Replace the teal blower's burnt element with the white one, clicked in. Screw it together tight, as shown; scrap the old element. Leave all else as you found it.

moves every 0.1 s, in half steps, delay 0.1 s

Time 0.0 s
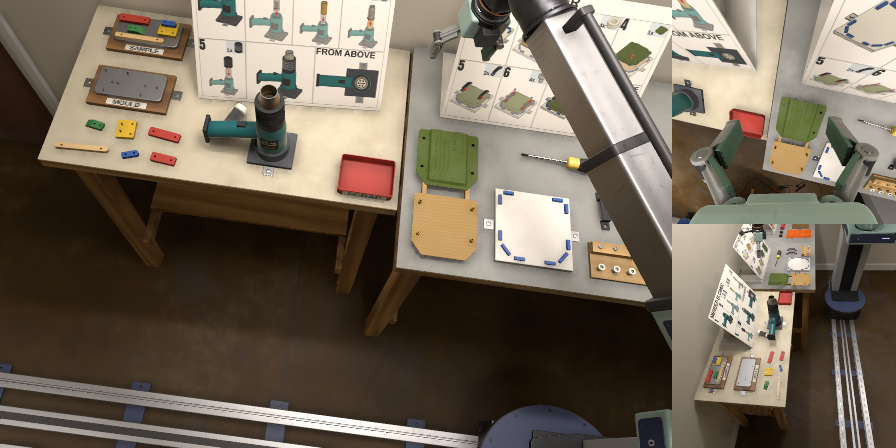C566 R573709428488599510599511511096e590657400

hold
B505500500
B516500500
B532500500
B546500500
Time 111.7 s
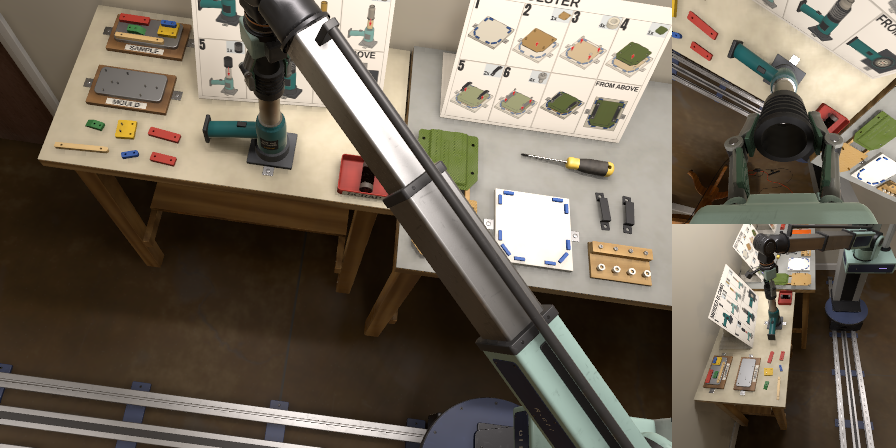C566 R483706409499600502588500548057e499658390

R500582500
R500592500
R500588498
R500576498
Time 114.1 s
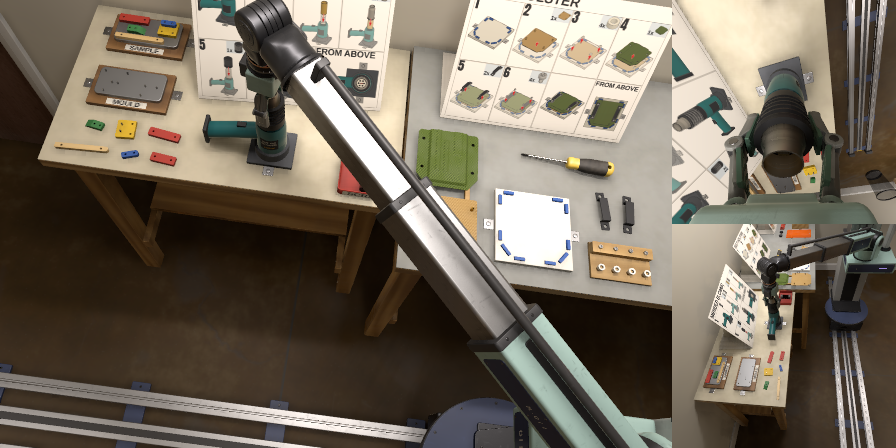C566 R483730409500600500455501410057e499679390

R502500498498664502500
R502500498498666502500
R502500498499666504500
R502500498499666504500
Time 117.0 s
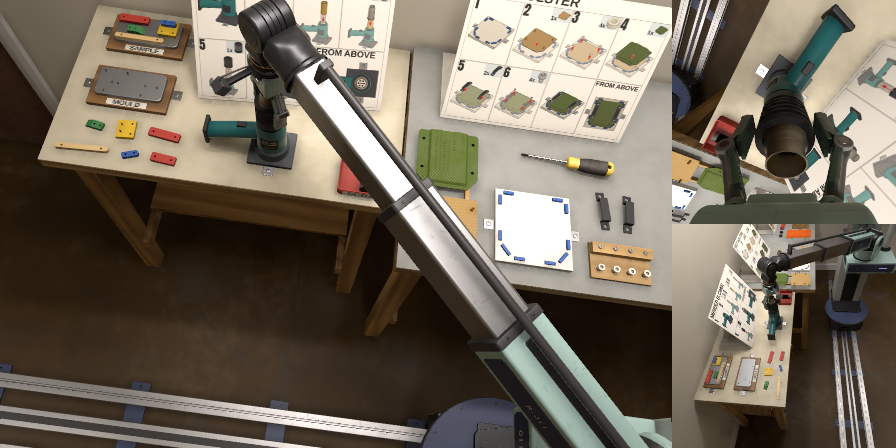C566 R483730409498600501439499579070e500679390

R500500500502336498500
R500500500502336498500
R500500500502336498500
R500500500502336498500
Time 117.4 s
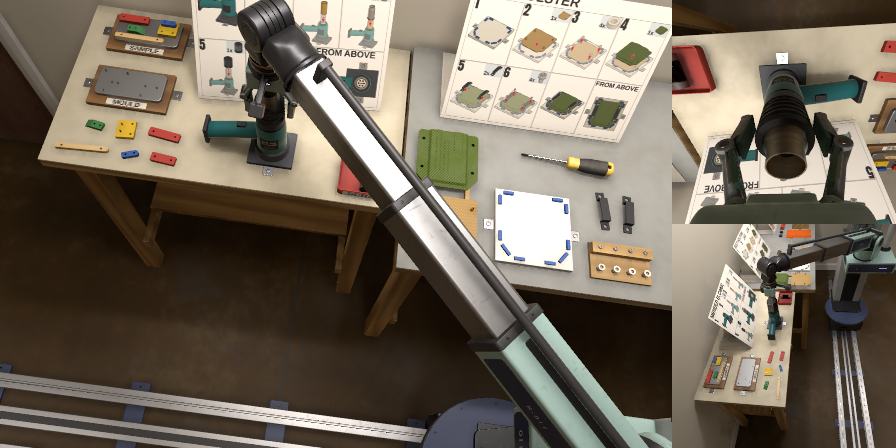C566 R483730408499600500400499490070e499679390

R500500500502336498500
R500500500502336498500
R500500500502336498500
R500500500502336498500
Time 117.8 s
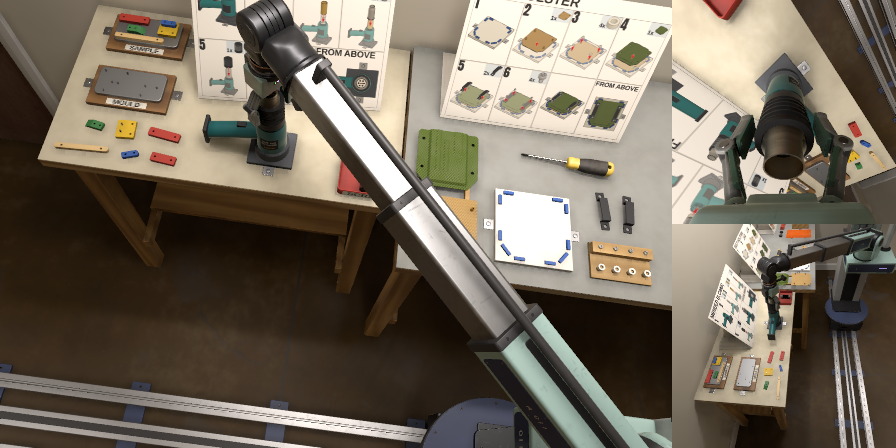C566 R483730408500600501437501423070e499679390

R500500500502336498500
R500500500502336498500
R500500500502336498500
R500500500502336498500
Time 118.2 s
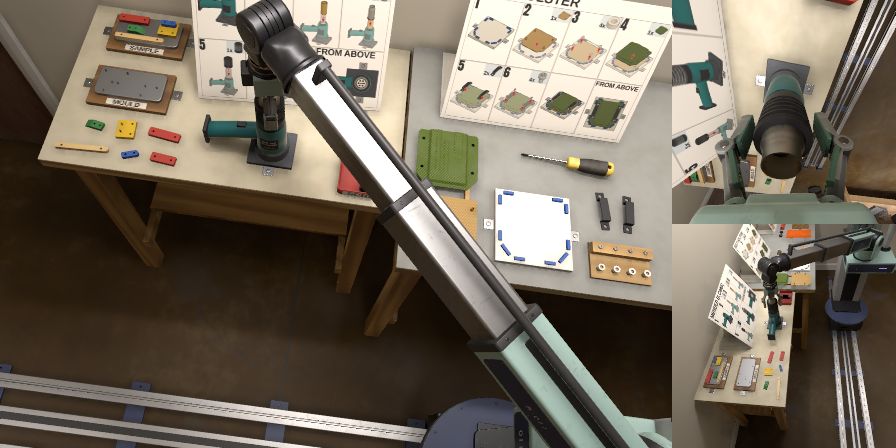C566 R483730408500600502532502405070e499679389

R500500500502336498500
R500500500502336498500
R500500500502336498500
R500500500502336498500
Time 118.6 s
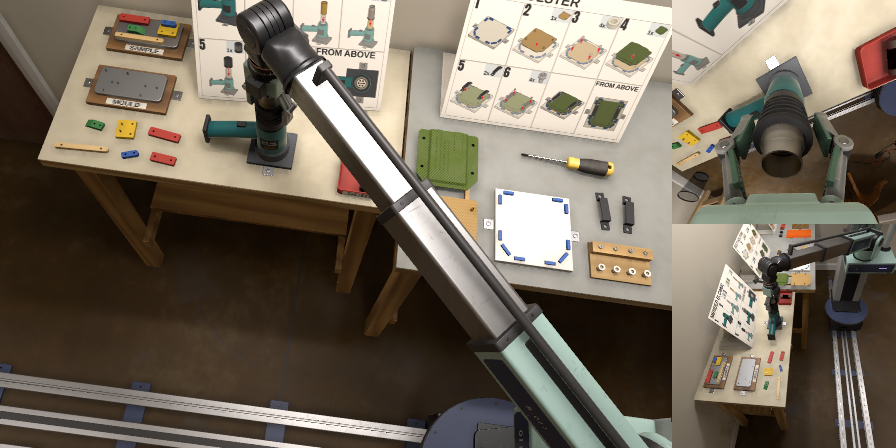C566 R483730408499600502590501455070e499679389

R500500500502344498500
R500500500500384500500
R500500500500434500500
hold
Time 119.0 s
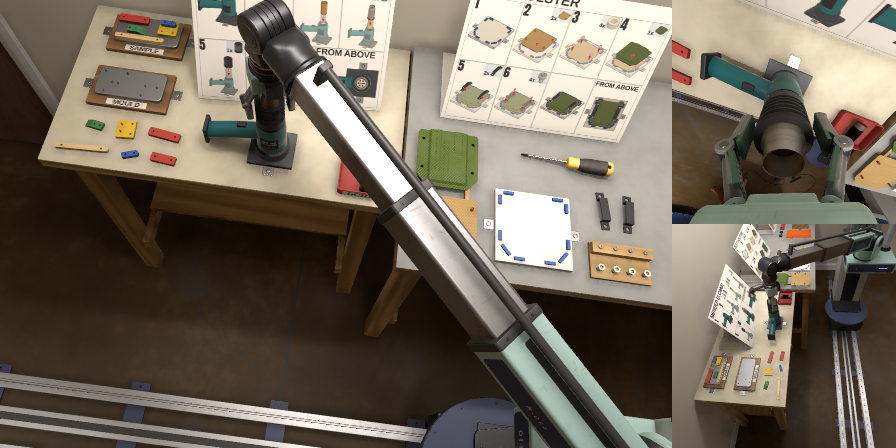C566 R483730408499600502591501542070e500679389

hold
R500500500500498500500
hold
hold
R500500500500500500460
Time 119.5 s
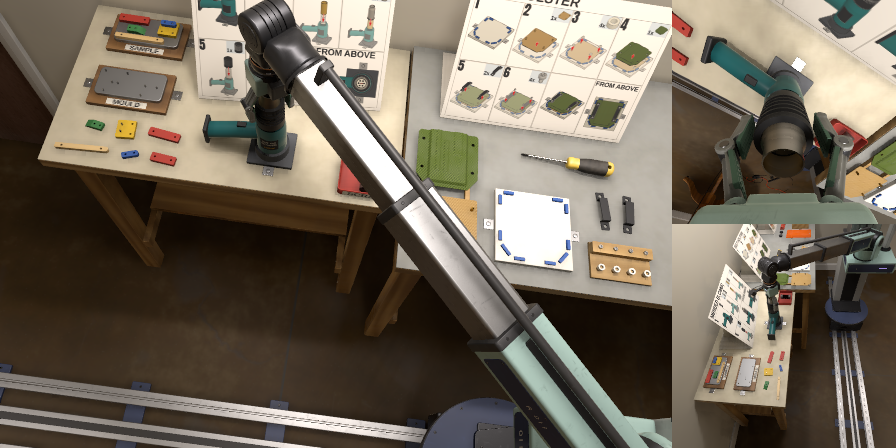C566 R483730409498600502588501548070e500679389

R500500500500510500460
R500500500500552500460
R500500500500600500500
R500500500498638500460
R500500500498656502490
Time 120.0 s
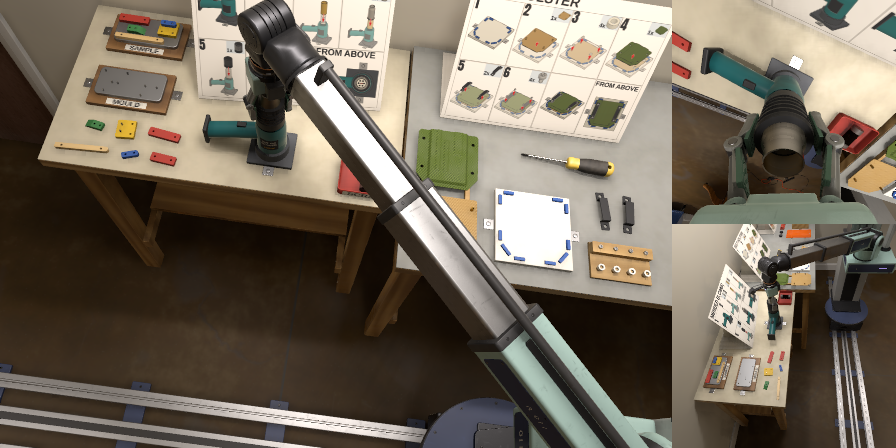C566 R483730408498600502596501528058e500679389

R500500500498662502490
R502500500498664502490
R502500500498664502500
R502500500498664502500
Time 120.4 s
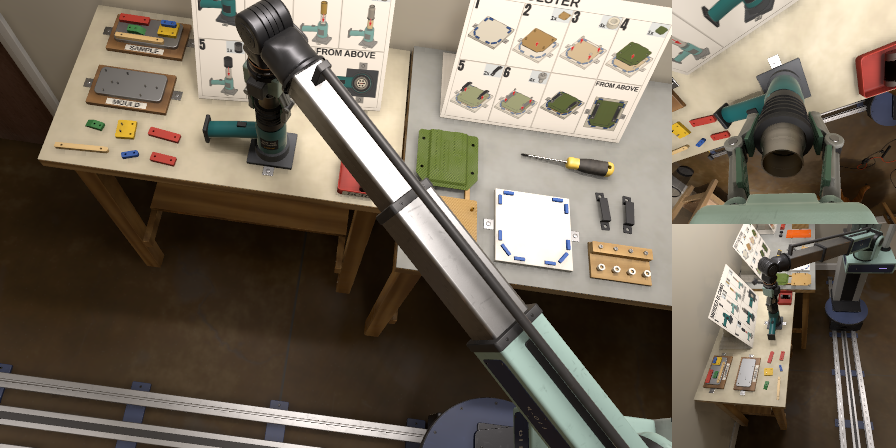C566 R483730408500600502584501445057e499679389

R502500500500664502500
R502500500500664502500
R502500500500664502500
R502498500498664502500
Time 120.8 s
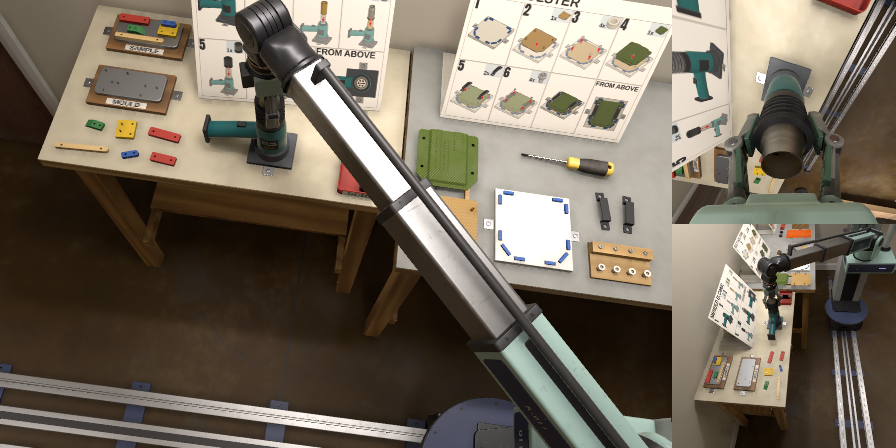C566 R483730409500600501510501400057e499679389

R502498500498664502500
R502498498498666502500
R502498498498666502500
R502498498499666504500
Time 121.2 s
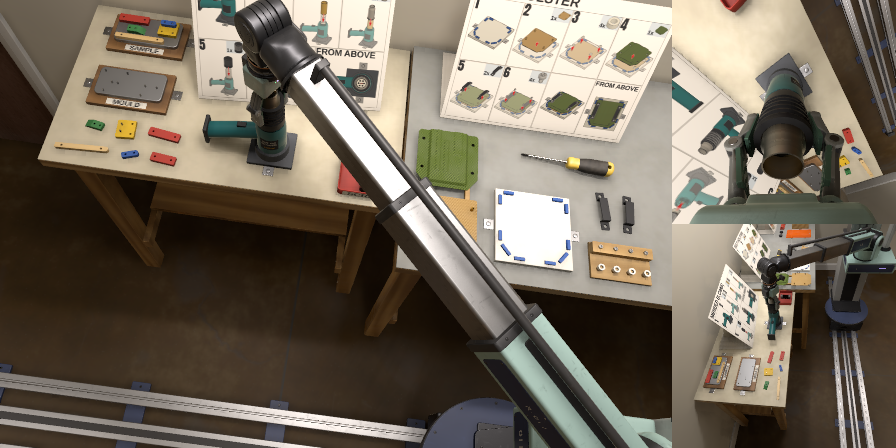C566 R483731409501600501428501430057e499679390

R502498498499664504500
R502498498499664504500
R502498498499664506500
R502498498499664506500
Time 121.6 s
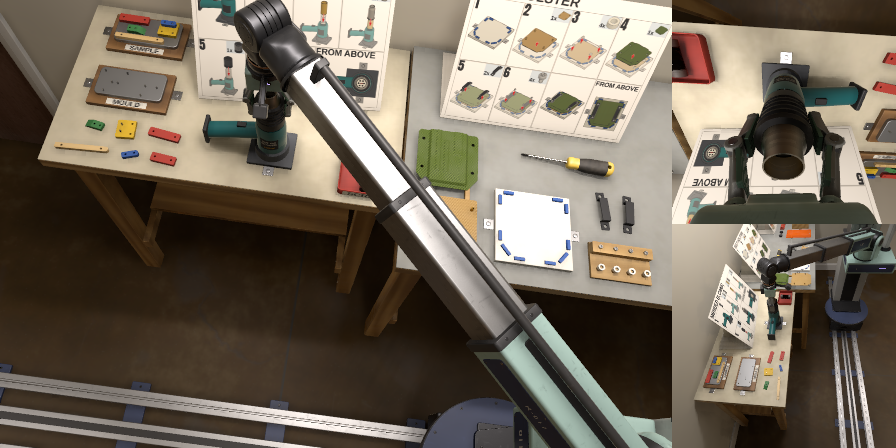C566 R483731409501600500401501513057e499679390

R502498498501664506500
R500498498501664506500
R500498498503664504500
R500498498503664504500
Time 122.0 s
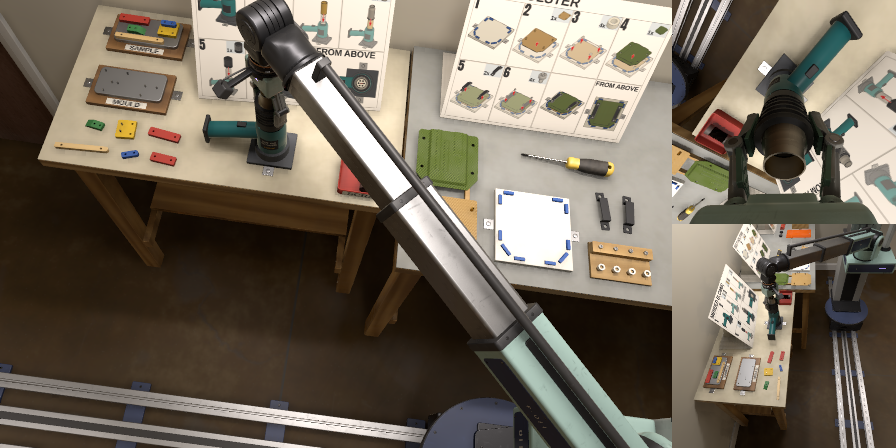C566 R483731409500600499449500586057e499679390

R500498498502664502500
R500496500502656502500
R500496500502616502500
hold
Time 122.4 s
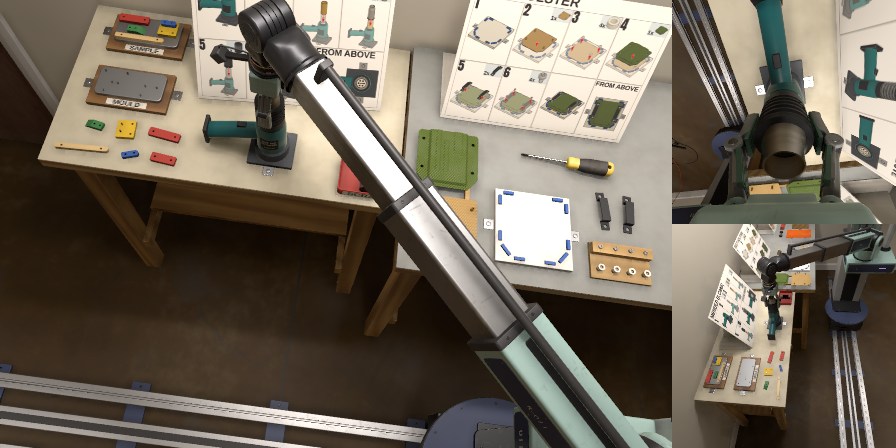C566 R483731409498600500534500594057e500679390

hold
hold
R500496500
hold
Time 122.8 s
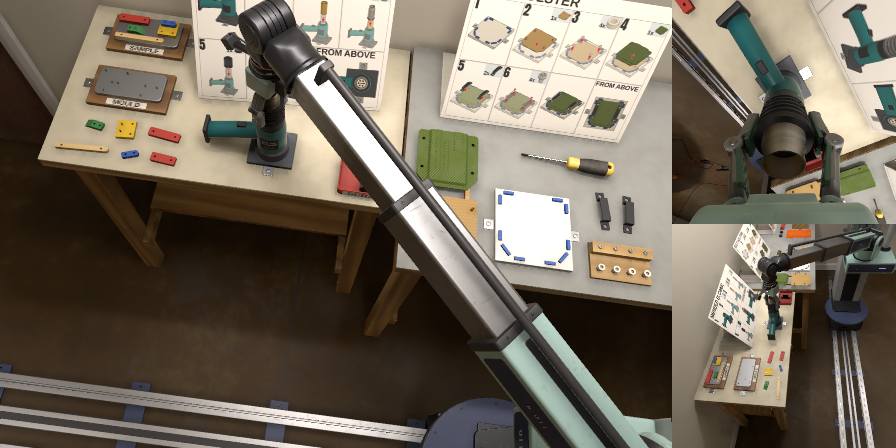C566 R483731409498600501559500580057e500679389

R500496500500500500512
hold
R500496500500472500500
R500500500502424498500
